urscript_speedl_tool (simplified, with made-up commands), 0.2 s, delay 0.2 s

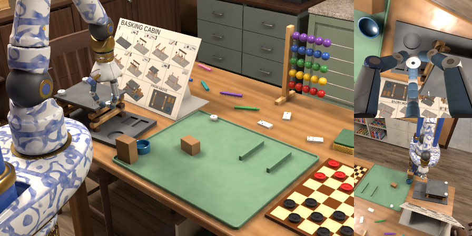R -244 694 1375, -1 100 1, -62 -2 78, 20, tips 0 -17 147, 16 9 146, -17 9 146. Base. Camera 840, -2 48 88, 100 4 0

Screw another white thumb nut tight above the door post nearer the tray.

speedl(in_tool([-0.004, 0.132, -0.009, 0.00, 0.01, -0.56]), a=5)
rq_move(245)
set_thumb([0.000, 0.000, 0.000])
set_index([0.000, 0.000, 0.000])
set_middle([0.000, 0.000, 0.000])
set_base([0.000, 0.000, 0.00])
